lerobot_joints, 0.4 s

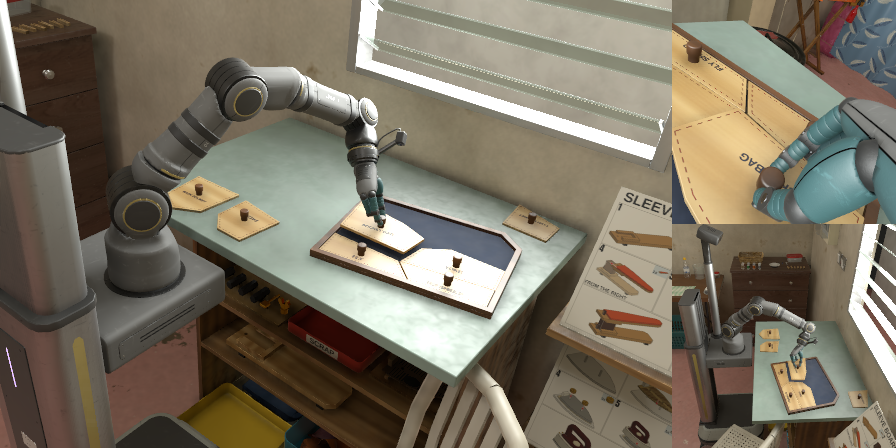R joints 32 36 17 82 -49 88 165, 433 -280 916, 14 -40 -91, -94 -35 1, 6, tips 13 26 104, 13 52 105, 5 38 52. Torso joints 474. Base. Camera -567 -847 1588, 71 48 -52, 60 -80 8
{"j1.pos": 31.9, "j2.pos": 36.0, "j3.pos": 17.2, "j4.pos": 81.8, "j5.pos": -49.0, "j6.pos": 88.4, "j7.pos": 164.8, "grip.pos": 8, "thumb_x.pos": 12.9, "thumb_y.pos": 26.1, "thumb_z.pos": 104.2, "index_x.pos": 12.9, "index_y.pos": 51.7, "index_z.pos": 105.4, "middle_x.pos": 5.4, "middle_y.pos": 38.2, "middle_z.pos": 52.4, "t1.pos": 473.7, "forward.pos": 0.0, "left.pos": 0.0, "turn_left.pos": 0.0}

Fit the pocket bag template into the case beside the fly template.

{"j1.pos": 30.5, "j2.pos": 38.5, "j3.pos": 16.4, "j4.pos": 80.3, "j5.pos": -49.8, "j6.pos": 89.9, "j7.pos": 166.3, "grip.pos": 0, "thumb_x.pos": 13.8, "thumb_y.pos": 34.3, "thumb_z.pos": 102.0, "index_x.pos": 14.7, "index_y.pos": 43.5, "index_z.pos": 102.8, "middle_x.pos": 5.4, "middle_y.pos": 38.2, "middle_z.pos": 52.3, "t1.pos": 473.8, "forward.pos": 0.0, "left.pos": 0.0, "turn_left.pos": 0.0}
